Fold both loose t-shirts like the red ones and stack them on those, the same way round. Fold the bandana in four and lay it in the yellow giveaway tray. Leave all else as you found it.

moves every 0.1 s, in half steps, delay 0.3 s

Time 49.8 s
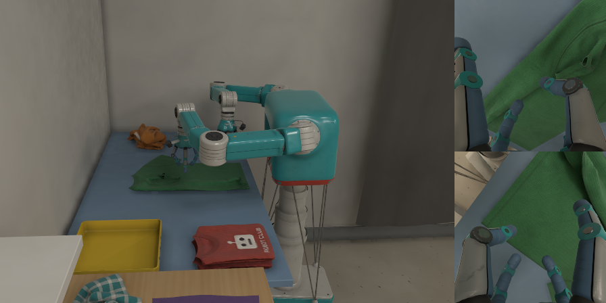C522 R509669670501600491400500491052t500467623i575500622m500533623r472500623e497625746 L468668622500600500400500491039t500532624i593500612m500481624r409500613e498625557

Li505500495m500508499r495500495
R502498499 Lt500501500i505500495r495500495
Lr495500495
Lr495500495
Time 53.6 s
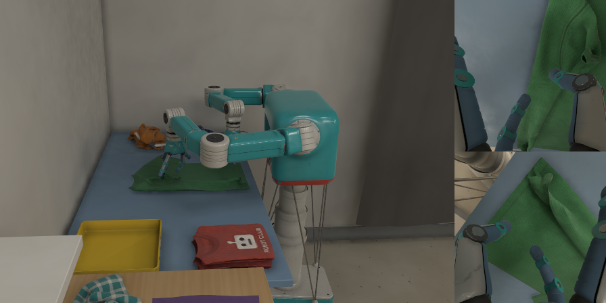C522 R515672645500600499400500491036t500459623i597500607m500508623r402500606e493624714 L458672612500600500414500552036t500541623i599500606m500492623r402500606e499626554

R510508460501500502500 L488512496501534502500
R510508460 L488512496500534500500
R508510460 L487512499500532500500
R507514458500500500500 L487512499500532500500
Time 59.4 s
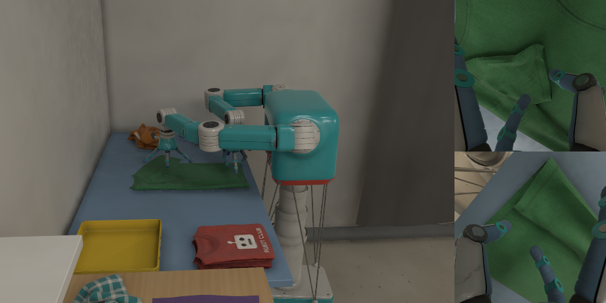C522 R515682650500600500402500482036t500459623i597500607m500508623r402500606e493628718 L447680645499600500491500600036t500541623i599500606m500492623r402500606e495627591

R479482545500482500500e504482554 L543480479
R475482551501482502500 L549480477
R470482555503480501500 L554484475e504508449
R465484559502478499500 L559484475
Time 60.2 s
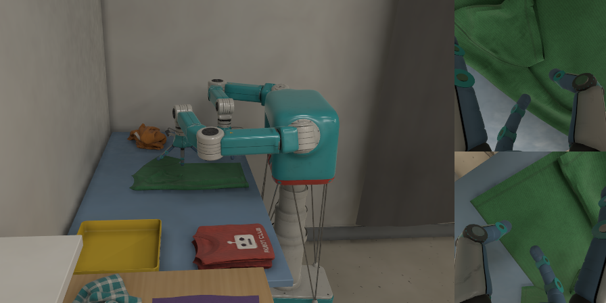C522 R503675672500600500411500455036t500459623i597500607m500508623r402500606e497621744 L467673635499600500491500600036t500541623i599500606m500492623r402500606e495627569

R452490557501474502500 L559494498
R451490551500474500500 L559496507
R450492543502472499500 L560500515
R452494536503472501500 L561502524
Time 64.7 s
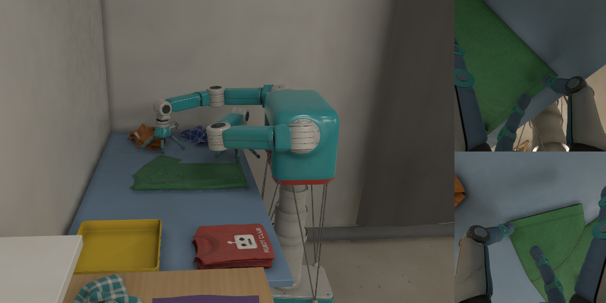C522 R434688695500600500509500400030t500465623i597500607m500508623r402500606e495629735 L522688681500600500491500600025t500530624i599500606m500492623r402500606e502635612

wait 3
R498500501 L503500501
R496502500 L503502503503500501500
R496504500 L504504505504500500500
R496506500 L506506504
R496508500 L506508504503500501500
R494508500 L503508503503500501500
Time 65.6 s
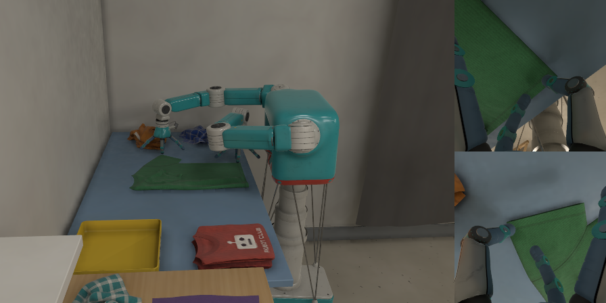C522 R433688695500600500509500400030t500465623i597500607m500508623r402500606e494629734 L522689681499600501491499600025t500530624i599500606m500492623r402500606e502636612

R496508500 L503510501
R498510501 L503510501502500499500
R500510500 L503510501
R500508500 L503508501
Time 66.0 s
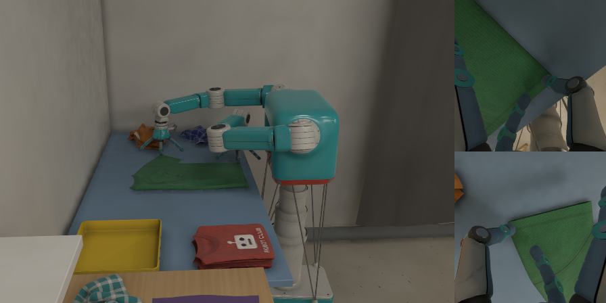C522 R432691695500600500509500400030t500465623i597500607m500508623r402500606e494631731 L523691682499600503491497600025t500530624i599500606m500492623r402500606e502637612

R502508499 L502508499
R502508499 L502508499
R502506499 L502506499
R502504499 L502506499
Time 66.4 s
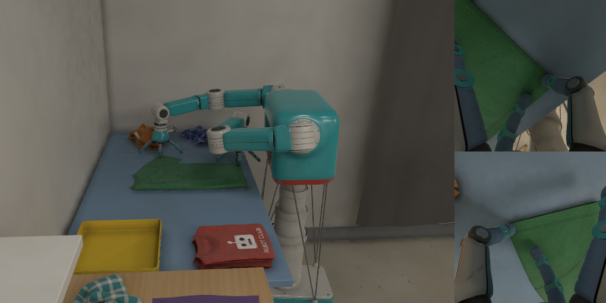C522 R431693695500600500509500400030t500465623i597500607m500508623r402500606e494632731 L523693682500600504491496600025t500530624i599500606m500492623r402500606e502638612

L503506501
hold
hold
R501500502
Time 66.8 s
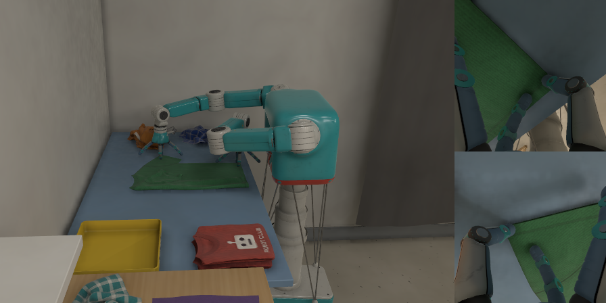C522 R431695695500600500509500400029t500465623i597500607m500508623r402500606e494633730 L523694682500600504491496600021t500529623i599500606m500495622r402500606e503639611

R501502502
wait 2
Lt500490502m500502499
Lt500486500
Lt500485499
Lt500482495m500501500
Lt500482494
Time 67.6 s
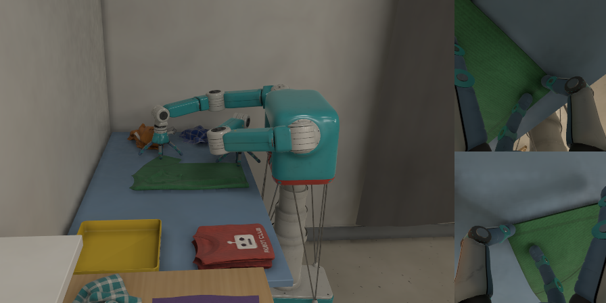C522 R431695695500600500509500400029t500465623i597500607m500508623r402500606e494633730 L523694683500600505491495599017t500525624i599500606m500495621r402500606e503639611

Lt500483493
hold
Lt500487493
hold
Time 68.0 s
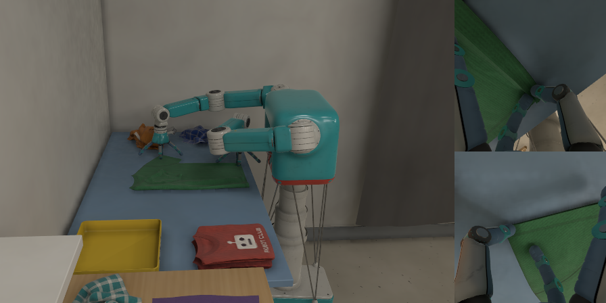C522 R431695695500600500509500400029t500465623i597500607m500507623r402500606e494633730 L523695683500600505491495599001t500509622i599500606m500495621r402500606e503639611

hold
Rt500512502m500496499
Rm500496498
Rt500514500
Rt500517497
Rt500518496
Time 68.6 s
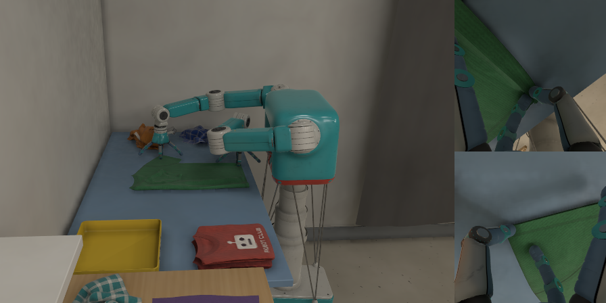C522 R431695695500600500509501400026t500467624i597500607m500507623r402500606e494633730 L523694683500600504491496600000t500507622i599500606m500493622r402500606e503639612

Rt500517495
R502500499t500517493
hold
hold
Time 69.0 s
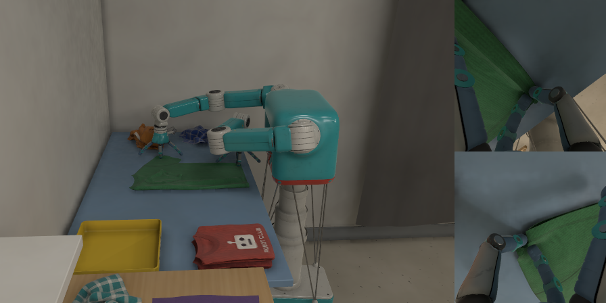C522 R431695695500600501509501400001t500490622i597500607m500504621r402500606e494633730 L523694683500600504491496600000t500507622i599500606m500493622r402500606e503639612

hold
hold
hold
R501490497 L500502496
R502480493499500503500e502486510 L502496493500500500500
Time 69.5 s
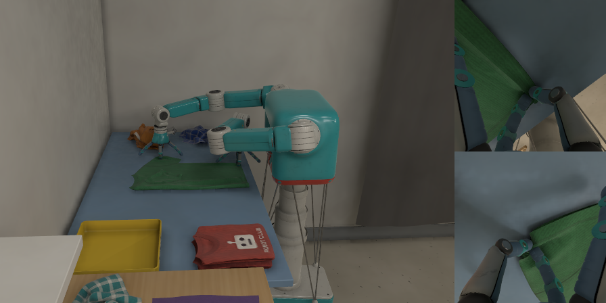C522 R431695695500600500509500400000t500495622i597500607m500507622r402500606e494633730 L523694683500600504491496600000t500507622i599500606m500493622r402500606e503639612

R503470490498500505500e499480515 L501492491503498501500
R502462489498500507500 L502488493
R504460483498500507500 L502486493503500501500
R504460481 L503484490504500500500
R504458477500500504500 L503484490506500500500
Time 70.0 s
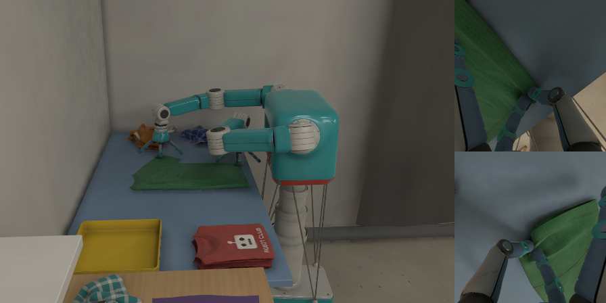C522 R431692694498600500509500400000t500497620i597500607m500510623r402500606e494631732 L523694682499600505491495599000t500504621i599500606m500491623r402500606e502639610

R505456470500500506500 L502486489506500500500
R507458467500500506500 L504486488507500502500
R507460463500500504500 L504486488507500502500
R508466460500500504500 L502488489509500501500
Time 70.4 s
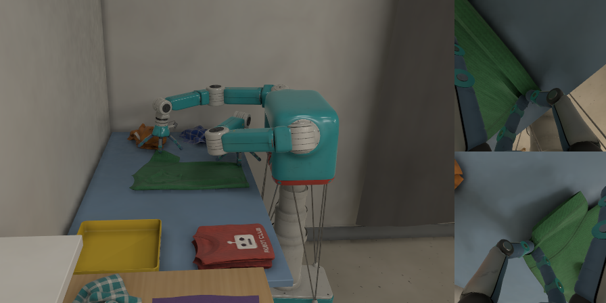C522 R432683689493600499509500400000t500497620i597500607m500510623r402500606e494625732 L523691680499600509491491599000t500501619i599500606m500489625r402500606e500638606

R508470460498500505500 L502488489509500501500
R506474461498500505500 L503490490507500502500
R506478461500500506500 L503492490507500502500
R507482463500500506500 L503492490508500499500
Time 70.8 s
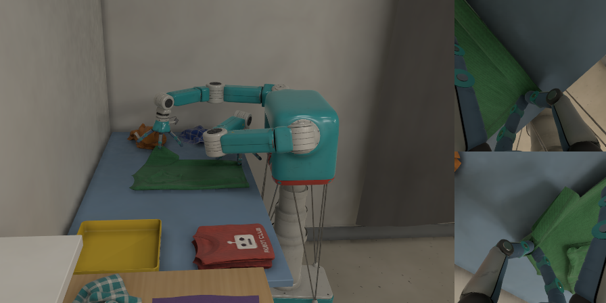C522 R433676682490599499509500400000t500497620i597500607m500510624r402500606e493623730 L524689677498599514491486599000t500500619i599500606m500489625r402500606e499638603

R506486466500500504500 L503494490508500499500
R505488470500500504500 L502496493507500502500
R506490476500500504500e500490489 L502496493
R503492486 L503498497503500501500
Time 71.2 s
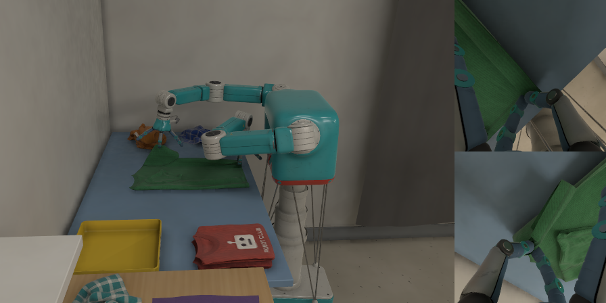C522 R434671673485599498509500400000t500498620i597500607m500510624r402500606e493620724 L524687675498598521491479597000t500499618i599500606m500489625r402500606e498639597

R502496495 L502498499
hold
hold
hold
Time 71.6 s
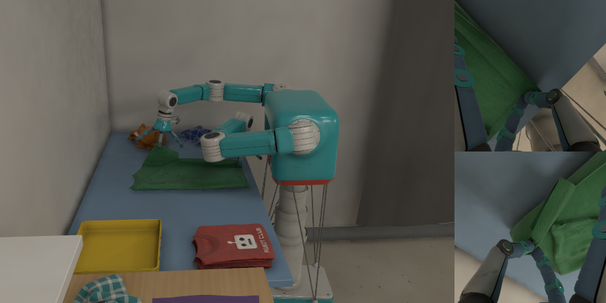C522 R434670669483599498509500400000t500498620i597500607m500510624r402500606e493619723 L524687674497597524491476597000t500499618i599500606m500489625r402500606e497639595

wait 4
R502496493499500503500 L503498497502500499500
R503498486500500504500 L504498494504500500500
R507498478500500504500 L503498492506500500500
R508498476500500506500 L503498490507500502500
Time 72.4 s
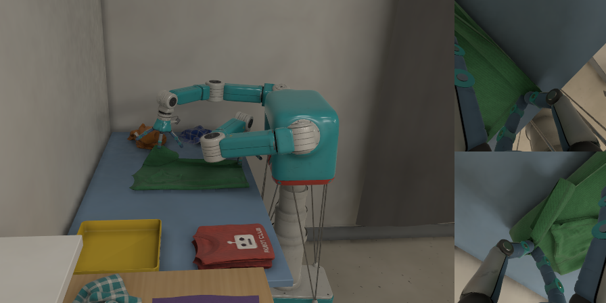C522 R434670668482598498509499400000t500498620i597500607m500510624r402500606e493619723 L524687674498597524491476597000t500499618i599500606m500489625r402500606e497640595

R505500474500500506500 L503496490509500501500
R504502473500500506500 L503498490509502501500
R507504469498500507500 L502498489509502501500
R507504467499500509500 L503498486511500500500
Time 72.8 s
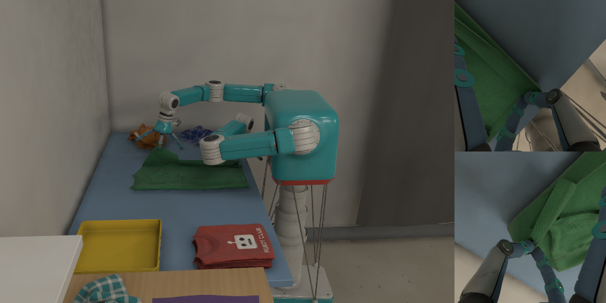C522 R435671664479598498509500400000t500498620i597500607m500510624r402500606e493619721 L524687672497596529491471595000t500499618i599500606m500489625r402500606e497641592

R507506467498500507500 L504498488511500500500
R506508466500500506500 L504498488511500502500
R505512468500500506500 L503498486511500502500
R505516468 L503498486513500501500
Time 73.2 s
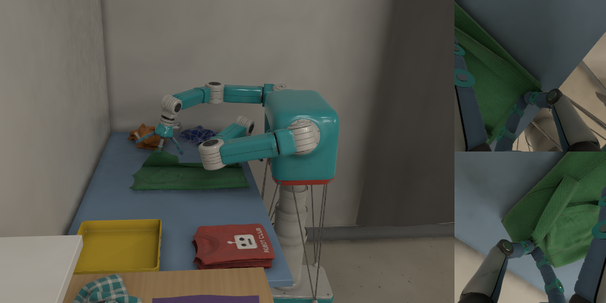C522 R436672656473596497509500400000t500498620i597500607m500510624r402500606e493620716 L525687670497593537492463593000t500499618i599500606m500489625r402500606e497644585

R505520470500500504500 L503500486513500501500
R505522470498500505500 L504502488511500500500
R504522473500500504500 L502504489511500500500
R504520477500500504500 L502504489511500502500
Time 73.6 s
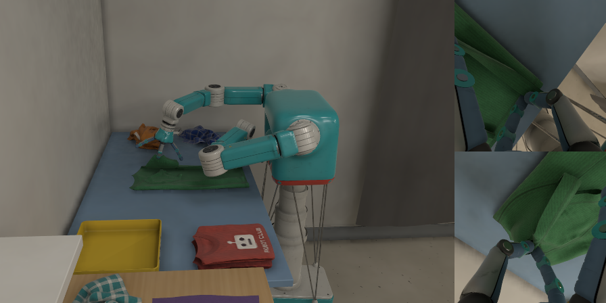C522 R436676649470595497509500400000t500498620i597500607m500510624r402500606e493623711 L525687667496589546492454589000t500499618i599500606m500489625r402500606e498647577

R505520479 L504504488510500503500
R504520481 L505506490509500501500
R504518481499500503500 L503506492509500501500
R503516486 L501504491507500502500
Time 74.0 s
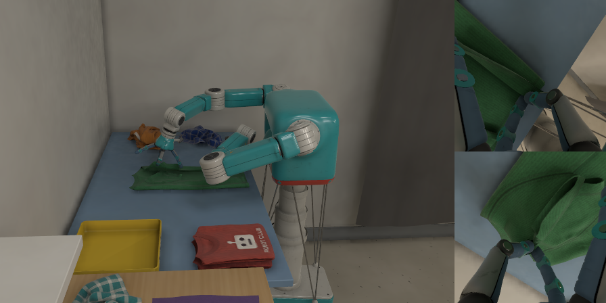C522 R437681644467594497509500400000t500498620i597500607m500510624r402500606e494626706 L525688664495585552493447585000t500499618i599500606m500489625r402500606e500650571

R505514490 L502504493506500500500
R503510490 L502504495506500500500
R502504493
hold
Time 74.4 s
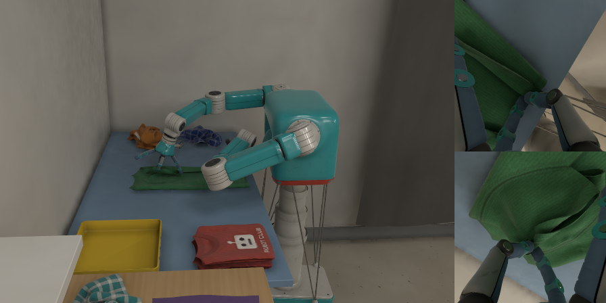C522 R437685641466594497509500400000t500498620i597500607m500510624r402500606e494628704 L525689663495582557493443582000t500499618i599500606m500489625r402500606e501653567

hold
hold
R503498497501500502500 L502498495
R503496490 L503498492
R503496486501500502500 L502498489503500501500
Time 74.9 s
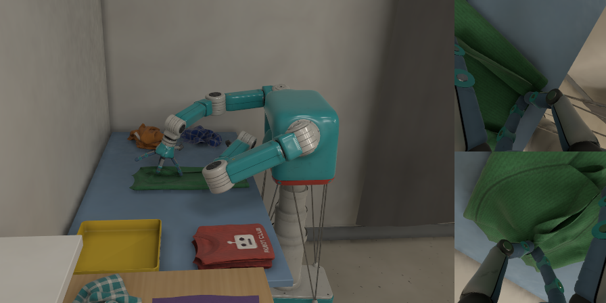C522 R437687640466594497509500400000t500498620i597500607m500510624r402500606e495629702 L525690662495581558493441581000t500499618i599500606m500489625r402500606e503654564

R504496483500500504500 L502498484
R505496481 L504498481503500501500
R505494479500500504500e504492481 L504498483
R504494481 L502500484503500501500
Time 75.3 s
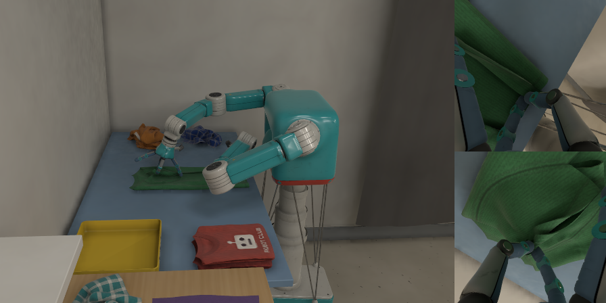C522 R437687638465594497509500400000t500498620i597500607m500510624r402500606e495629700 L526690661495581559493441580000t500499618i599500606m500489625r402500606e503655563

R502496484500500504500 L503498486
R502496484 L501498487
R504498488 L503498490
L502498495502500499500
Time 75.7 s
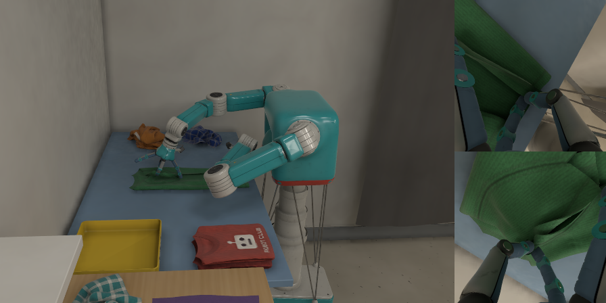C522 R438686634462593497509500400000t500498620i597500607m500510624r402500606e496628696 L526690657494579561493439579000t500499618i599500606m500489625r402500606e505655557

R502496499
hold
hold
hold
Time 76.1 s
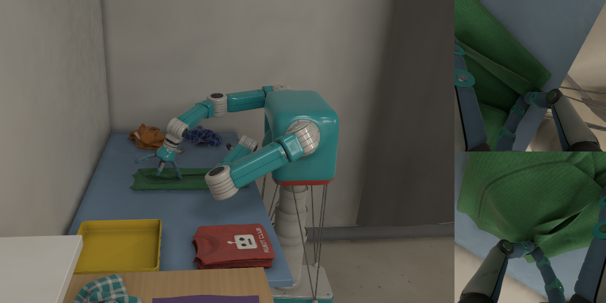C522 R438686632461592496509500400000t500498620i597500607m500510624r402500606e497628695 L526690655494579561493439579000t500499618i599500606m500489625r402500606e506655555

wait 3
Rt500492503m500507500
hold
Rm500507500
Rm500507499
Rm500507499
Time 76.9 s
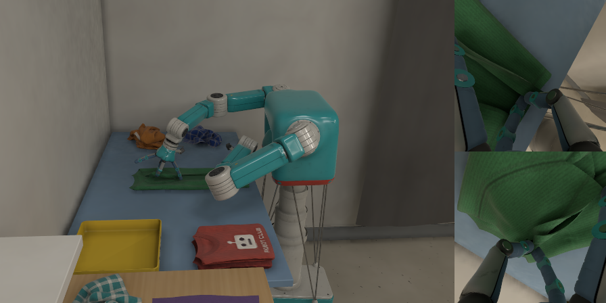C522 R438686632461592496509500400007t500493622i597500607m500514623r402500606e497628695 L526690655495579561493438578000t500499618i599500606m500489625r402500606e506655555

Rm500507499
Rm500509500
Rm500510501
Rm500511501
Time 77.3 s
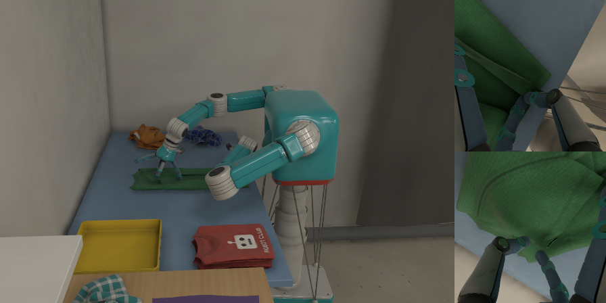C522 R438686632461592496509500400017t500490623i597500607m500520622r402500606e497628695 L526690655495579561493438578000t500499618i599500606m500489625r402500606e506655555

Rm500510501
Rm500507500
hold
Lt500509505m500493500
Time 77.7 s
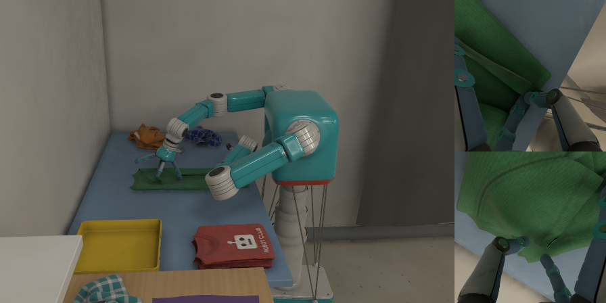C522 R438686632461592496509500400028t500490623i597500607m500531623r402500606e497628695 L526690655495579561493438578000t500499618i599500606m500489625r402500606e506655555

Lt500516505
Lm500493500
Lt500510502m500493500
Lm500493499
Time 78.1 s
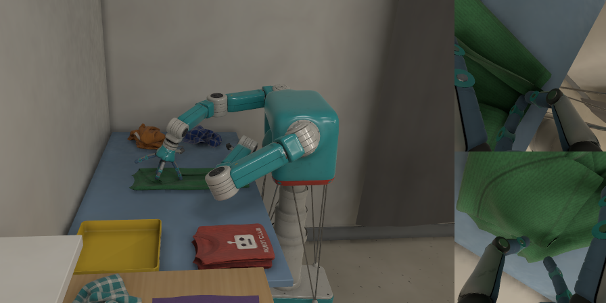C522 R438686632461592496509500400033t500490623i597500607m500536623r402500606e497628695 L526690655495579561493438578007t500506621i599500606m500486624r402500606e506655555

hold
Lt500501500
hold
hold
